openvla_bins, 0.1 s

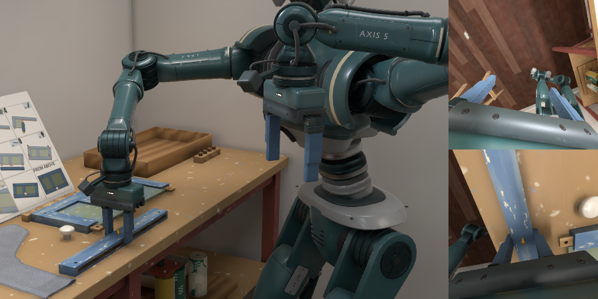R -233 190 1457, -1 97 26, -90 -12 42, 40. L 102 20 1008, -1 97 26, -39 -24 89, 110. Base. Camera 583, 1 -97 -26

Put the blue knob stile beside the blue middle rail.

129 114 127 128 140 131 1 128 128 128 128 128 128 255 128 128 128
